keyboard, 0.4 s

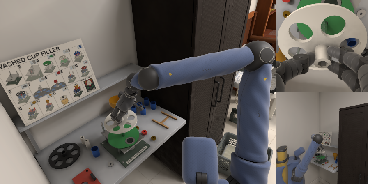R -149 609 736, -38 89 26, -55 1 -83, 19, tips 0 -22 176, 15 19 178, -15 21 178. Base. Camera 838, -5 54 84, 100 10 0

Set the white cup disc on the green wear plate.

> d1 f7 s2 x15
